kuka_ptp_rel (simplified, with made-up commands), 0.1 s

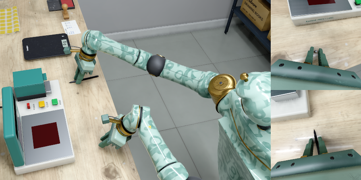R joints 78 58 -23 60 100 -117 -160, 619 -587 895, 36 4 -93, 10 -100 0, 18. L joints 105 -21 -81 61 81 -91 84, 589 -229 902, 53 -26 -81, -44 -90 0, 17. Torso joints 169. Camera 746 468 1895, -25 -66 -71, -95 30 6

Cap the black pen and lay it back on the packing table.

R: PTP_REL {A1 -0.05, A2 0.09, A3 0.08, A4 -0.03, A5 0.15, A6 -0.03, A7 -0.06}
R: GRIP(0.1)
L: PTP_REL {A1 0.06, A2 0.01, A3 0.06, A4 -0.01, A5 0.05, A6 -0.04, A7 -0.04}
L: GRIP(0.0)
